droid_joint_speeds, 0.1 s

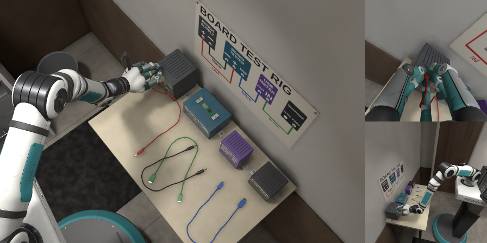R joints -43 69 89 45 -49 91, 674 398 146, 91 13 -40, 1 -96 -29, 7, tips 0 -13 146, 14 -5 146, 8 8 145, -6 8 145, -9 -3 145. Torso joints 842. Base. Camera 385 -274 1369, 20 33 -92, 85 -53 -1

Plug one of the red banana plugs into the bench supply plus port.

[-0.05, -0.09, 0.15, 0.02, -0.05, 0.03, 1.00, 0.000, 0.000, 0.000, 0.000, 0.000, 0.000, 0.000, 0.000, 0.000, 0.000, 0.000, 0.000, 0.000, 0.000, 0.000, 0.000, 0.000, 0.000, 0.00]
